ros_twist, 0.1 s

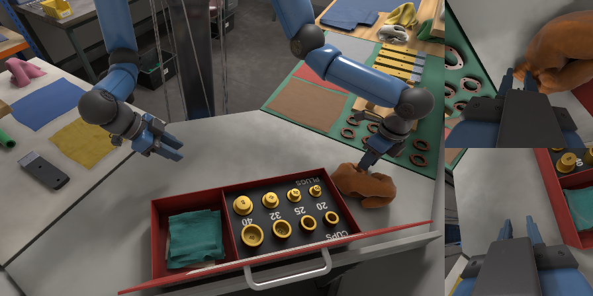R 526 -44 118, -2 64 -77, 100 3 0, 32. L 557 520 32, 3 -4 -100, 46 -88 5, 26. Base. Camera 947 58 625, -64 4 -77, 8 100 -2

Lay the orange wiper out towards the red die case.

right_twist: {linear: {x: 0.000, y: 0.000, z: 0.000}, angular: {x: 0.00, y: 0.00, z: 0.00}}
right_gripper: {position: 0.032}
left_twist: {linear: {x: -0.001, y: -0.010, z: -0.003}, angular: {x: 0.06, y: 0.05, z: 0.03}}
left_gripper: {position: 0.026}
cmd_vel: {linear: {x: 0.000, y: 0.000}, angular: {z: 0.00}}
